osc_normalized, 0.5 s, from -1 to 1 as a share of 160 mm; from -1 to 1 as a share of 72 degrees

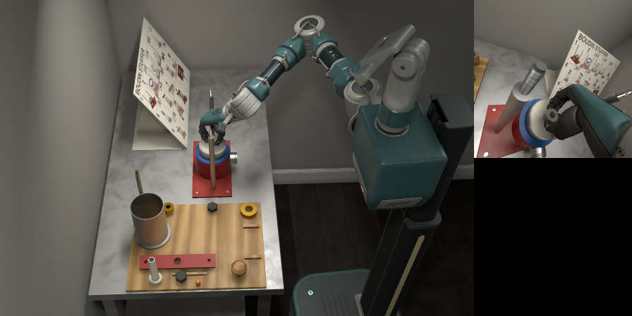R 467 -337 144, 4 2 -100, 79 -61 2, 20, tips 15 29 124, 24 64 125, 6 66 126, -10 43 56, -22 42 51. Base. Camera 518 886 1428, -7 -66 -75, -99 11 0

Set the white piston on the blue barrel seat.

[0.001, 0.001, 0.083, 0.000, 0.000, 0.000, 0.16, -0.002, -0.101, 0.008, 0.004, 0.089, 0.005, 0.000, 0.078, 0.008, 0.002, 0.003, 0.022, -0.003, 0.000, 0.019, 0.000, 0.000, 0.000]
